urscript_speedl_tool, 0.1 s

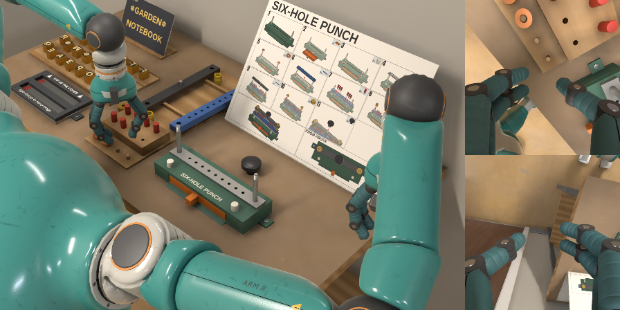R 230 696 665, 0 100 0, -86 0 51, 40, tips 0 -29 146, 12 28 146, -12 28 146. L -229 822 1069, 1 100 0, 98 -1 20, 31, tips 0 25 145, 12 -24 147, -12 -24 147. Base. Camera 909, 0 64 77, 100 -1 0

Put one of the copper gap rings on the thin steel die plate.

speedl(in_tool([0.000, 0.000, 0.000, 0.00, 0.00, 0.00]), a=5) # right
rq_move(173) # right
set_thumb([0.000, 0.000, 0.000]) # right
set_index([0.000, 0.000, 0.000]) # right
set_middle([0.000, 0.000, 0.000]) # right
speedl(in_tool([0.197, -0.118, 0.013, 0.00, 0.03, 0.68]), a=5) # left
rq_move(192) # left
set_thumb([0.000, 0.000, 0.000]) # left
set_index([0.000, 0.000, 0.000]) # left
set_middle([0.000, 0.000, 0.000]) # left
set_base([0.000, 0.000, 0.00])
